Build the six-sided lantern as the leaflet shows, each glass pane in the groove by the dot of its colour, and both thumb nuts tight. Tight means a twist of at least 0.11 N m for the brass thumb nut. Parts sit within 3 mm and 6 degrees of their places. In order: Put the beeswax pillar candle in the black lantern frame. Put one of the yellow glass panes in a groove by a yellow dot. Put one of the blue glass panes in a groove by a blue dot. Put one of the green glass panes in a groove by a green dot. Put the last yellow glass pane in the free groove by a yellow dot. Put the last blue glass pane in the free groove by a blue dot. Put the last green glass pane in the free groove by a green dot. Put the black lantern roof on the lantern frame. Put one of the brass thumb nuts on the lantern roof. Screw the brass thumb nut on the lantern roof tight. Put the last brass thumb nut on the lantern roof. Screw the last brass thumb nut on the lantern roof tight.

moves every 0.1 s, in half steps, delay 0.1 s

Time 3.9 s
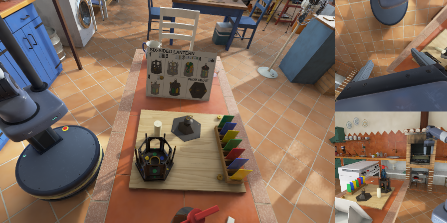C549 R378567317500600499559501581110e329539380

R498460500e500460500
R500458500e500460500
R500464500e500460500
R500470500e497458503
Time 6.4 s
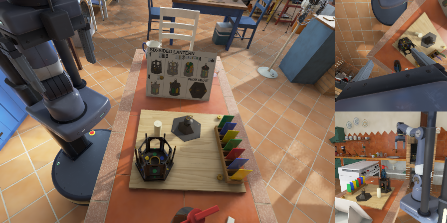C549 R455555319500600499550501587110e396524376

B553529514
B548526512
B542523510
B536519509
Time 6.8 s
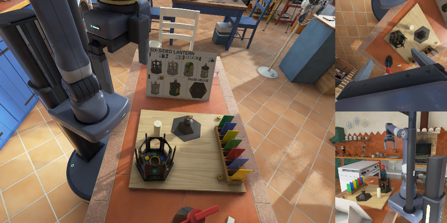C549 R484555321499600499546501589110e423524376

B529516508
B521511506
B513507503
hold
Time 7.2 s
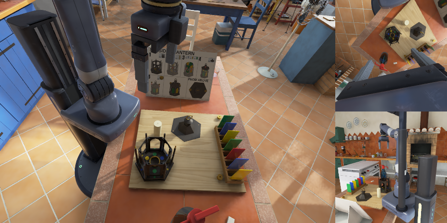C549 R498555323500600499545501590110e438524376

hold
hold
hold
R500502502500500500460
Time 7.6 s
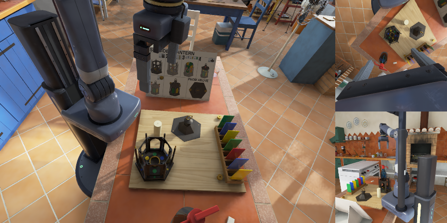C549 R498555323500600499545501590110e439524376

R499516511500498500460
R498532523500496500460
R496552540500494500463
R496568552500490500500
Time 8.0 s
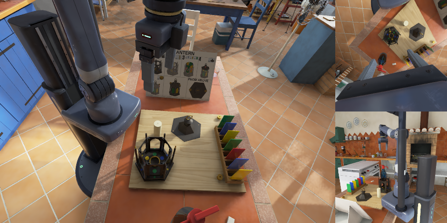C549 R498560327500600499543501590085e437524378

R496578559500488500500
R496578559502490500500
R496580559502490500500
R496582561501490498500
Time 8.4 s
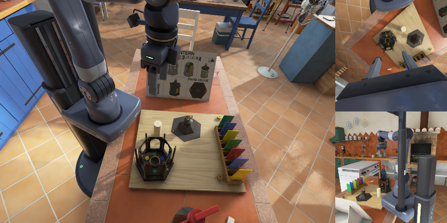C549 R498577339499600499535501594061e428524384

R496582561501490498500
R495580557500490500500
R496582552500490500500
R496588552502490500500
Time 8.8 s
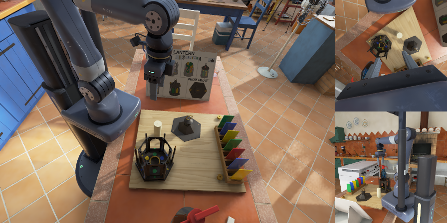C549 R498596352500600499528501596061e422525386

R497590548502492500500
R498592542502494500500
R497594536502494500500
R497594530500494500500
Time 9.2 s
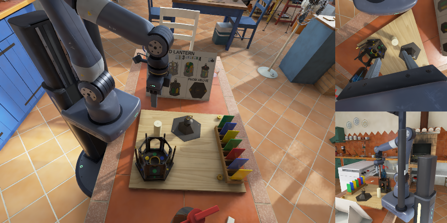C549 R497616362500600500522500598061e422525384

R498596525500496500500
R498596519
R499596513501498498500
R499590506
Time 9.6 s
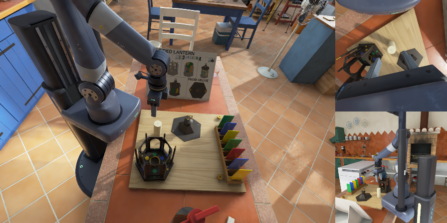C549 R497638367500600500519500598061e433524380

R499568502
R498544500
R498524500
R500512500
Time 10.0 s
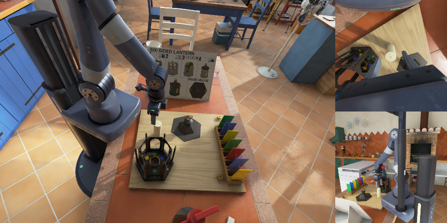C549 R497651368500600500519500598061e447525378

R500504498
hold
hold
hold
hold
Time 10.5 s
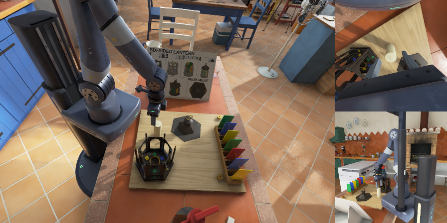C549 R497652368501600500519500598061e449525377

R503514497
R507530494498498500500
R510540491
R510544491
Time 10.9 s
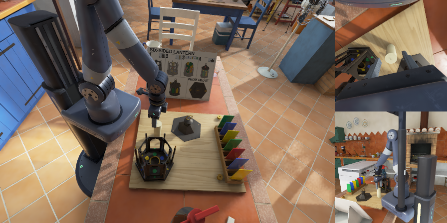C549 R498656367500600499518500598061e453526376

R511540493
R509532494
R505518495
hold
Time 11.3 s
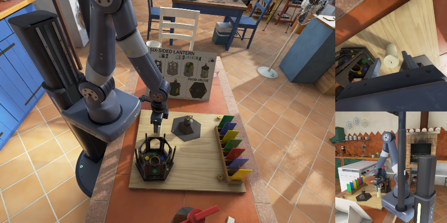C549 R501665366500600500517500598061e465529374

R498500500500500500500
hold
R500498500500500500460
R500498498500500500460
R500500498500500500460
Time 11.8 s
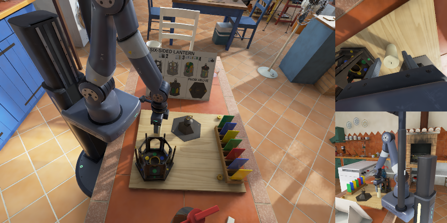C549 R501665366500600500518500598057e466529374

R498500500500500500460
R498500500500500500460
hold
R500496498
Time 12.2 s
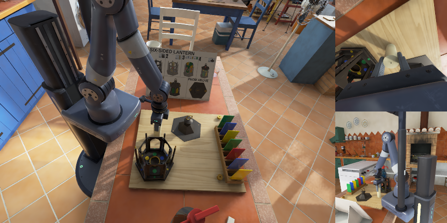C549 R501665366500600499517501598037e466529374

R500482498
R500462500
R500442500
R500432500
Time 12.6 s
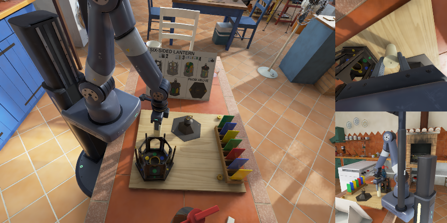C549 R501661366500600499518501598037e462528374

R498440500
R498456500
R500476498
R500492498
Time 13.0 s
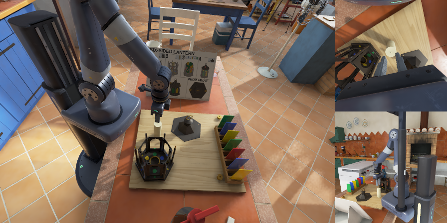C549 R501648366500600499518501598022e448525377

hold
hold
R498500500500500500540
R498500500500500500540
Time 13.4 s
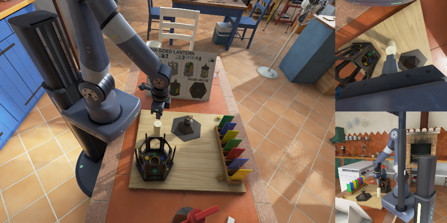C549 R501647366500600499518501598000e447525377

R500500498500500500540
R500500498500500500540
R500500500500500500540
R500500500500500500535
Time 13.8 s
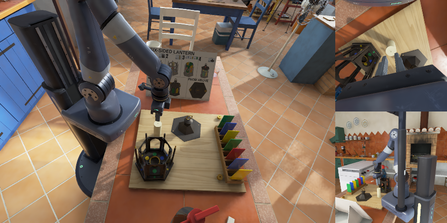C549 R501647366500600499518501598026e447525377

hold
hold
hold
hold
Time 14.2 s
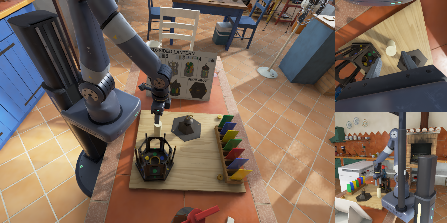C549 R501647366500600499518501598061e447525377

hold
hold
R498520499502502500500
R498540499
R500554498500502500500
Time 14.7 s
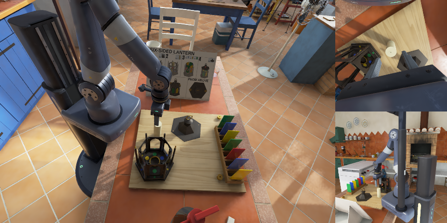C549 R500650366500600500518500598061e449525377

R500560498500504500500
R500556498
R497546497500502498500
R498526499
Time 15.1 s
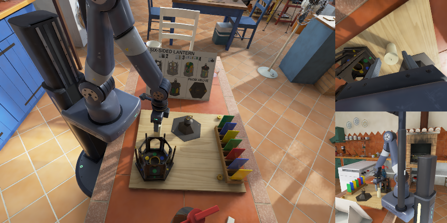C549 R501663366500600500520500598061e462528374

hold
hold
hold
R500500498500500500460
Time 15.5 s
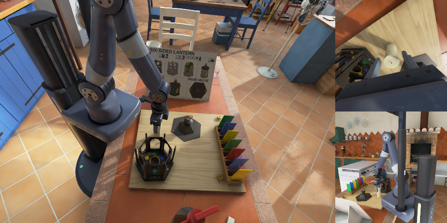C549 R501665366500600500521500598061e466529373

R500500498500500500460
R498500499500500500460
R498498500500500500460
R500498500500500500461
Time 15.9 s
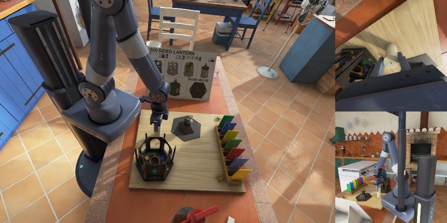C549 R500665366500600500521500598037e466529373

hold
R500496498
R498482499
R498462500
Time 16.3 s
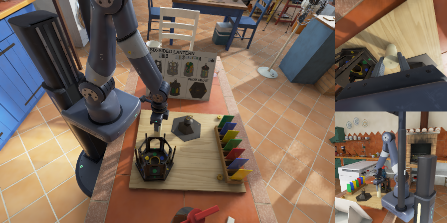C549 R501664365500600500521500598037e466529373

R500442500
R500432500
R498438500
R498454500
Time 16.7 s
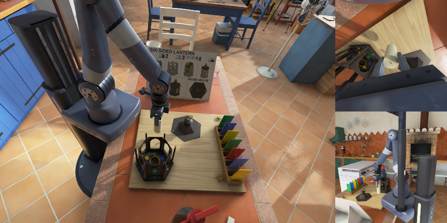C549 R500652366500600500521500598037e453526376

R500474498502500500500
R500492498
hold
hold
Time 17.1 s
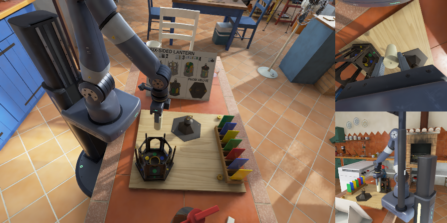C549 R500647366501600500521499598036e446525377

R500478498
R499454496
R500432490500498500500
R501418479
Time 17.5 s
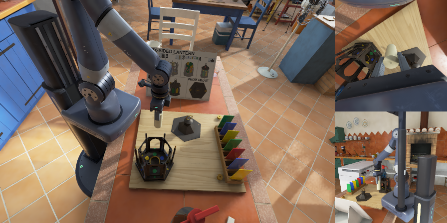C549 R500641365501600500521500598036e442524378

R499416463500496500500
R500420449500492500500
R500434432498490500500
R500450418498488500500
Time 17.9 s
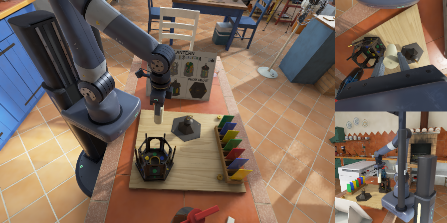C549 R500623356501600501516499599036e431524381

R500466409500488500500
R501476403500488500500
R499482403498486500500
R499490412498488500500
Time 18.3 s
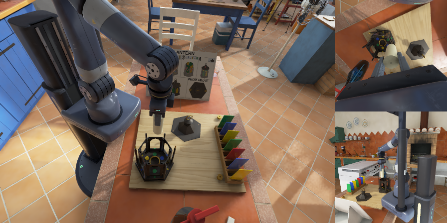C549 R500616337501600501507499600036e435524380

R500506440498492500500
R501520469498496500500
R499520488
R499512496
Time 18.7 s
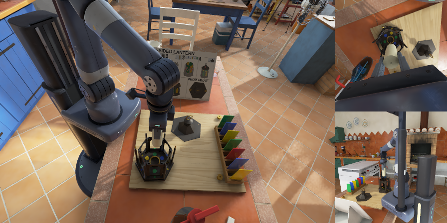C549 R500618326500600500502500600036e440524375

R500504498
hold
hold
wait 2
R496514499
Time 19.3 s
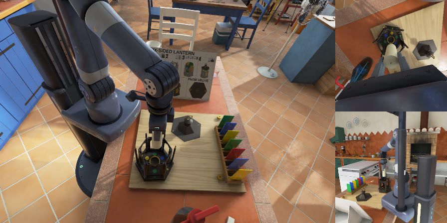C549 R499619325500600500502500600036e441524375

R494532499
R493552498
R493564498
R496572499
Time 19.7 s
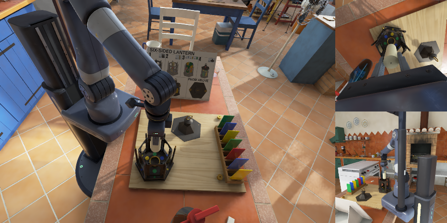C549 R498627325500600500502500600036e443525373

R498578500
R498580500
R498574500
R500554500
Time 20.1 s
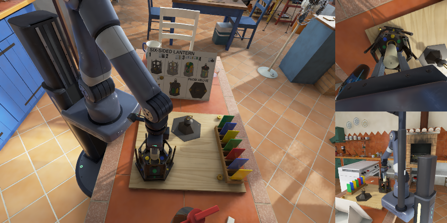C549 R498644325500600500502500600036e452526366

R500534500
R498518500
R498510500
hold
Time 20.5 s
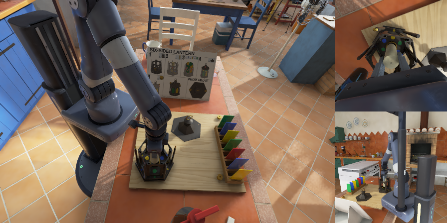C549 R498652325500600500502500600036e457528361

hold
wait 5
R500506500
R500514500
R498518500
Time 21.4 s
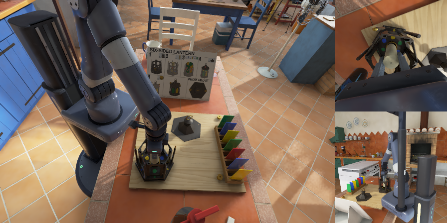C549 R498653325500600500502500600036e458529360

R498518500
R500516500
R500514500
R498514500
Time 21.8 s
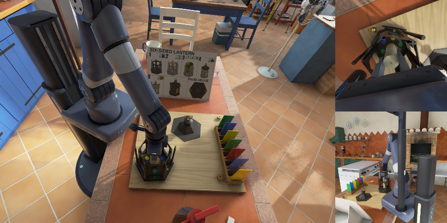C549 R498657325500600500502500600036e461530358

R498514500
R500508500
hold
hold
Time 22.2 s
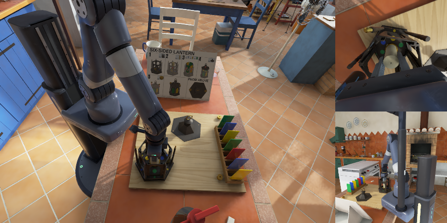C549 R498659325500600500502500600036e462531357

R498502500500500500515
hold
hold
hold
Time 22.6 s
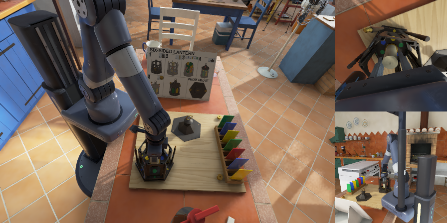C549 R498659325500600500502500600046e462531357

hold
hold
R500490500
R500470500
R500448500
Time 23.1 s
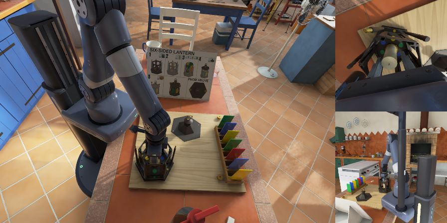C549 R498659325500600500502500600051e462531357

R498436500
R504430499
R516424496
R541438492
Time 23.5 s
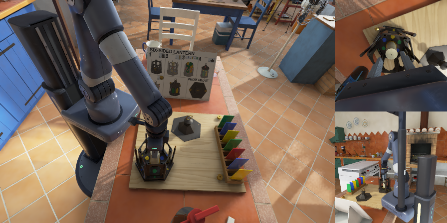C549 R499646325500600500502500600051e454527364

R577464487
R603488483
R611498481
R609502481
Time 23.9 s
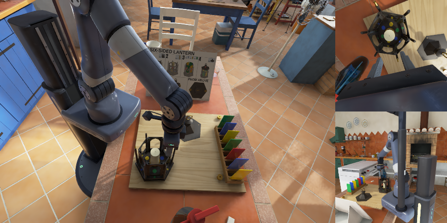C549 R514637322500600500502500600051e459529363

R611502481
R608502479
R609502481
R611502481
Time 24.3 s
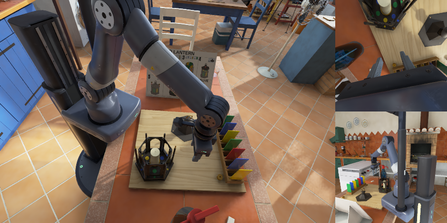C549 R538637318499600500502500600051e475537356

R611502481
R609502481
R607500482500498498500
R602500481
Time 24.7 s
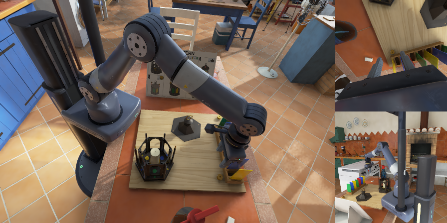C549 R562637313499600500502500600051e492550351

R597502482
R583506484
R555516490
R528524495
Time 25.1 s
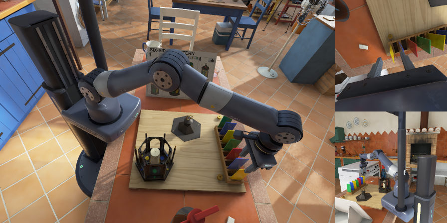C549 R583638309499600500501500600051e508571346

R512520497
R503510497
R501502498
hold
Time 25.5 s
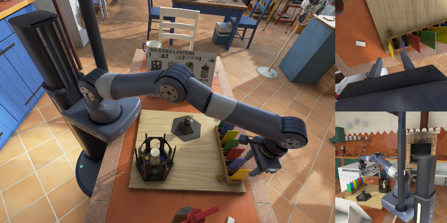C549 R587643309500600500502500600051e511578345

R498498500
hold
hold
hold
